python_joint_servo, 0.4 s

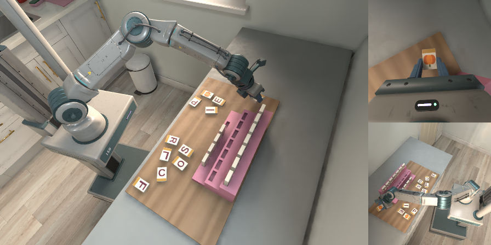R joints -53 62 -56 75 75 47 108, 727 307 64, 43 25 -87, 76 -63 19, 35. Torso joints 512. Base. Camera 670 -281 718, -26 50 -83, 95 30 -11
arm.servo_j([-0.919, 1.081, -0.970, 1.309, 1.314, 0.813, 1.879])
arm.gripper.move(0.035)
torso.move(0.512)
base.move(0.000, 0.000, 0.000)

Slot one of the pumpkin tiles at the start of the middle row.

arm.servo_j([-1.024, 1.055, -1.096, 1.341, 0.992, 0.808, 1.480])
arm.gripper.move(0.026)
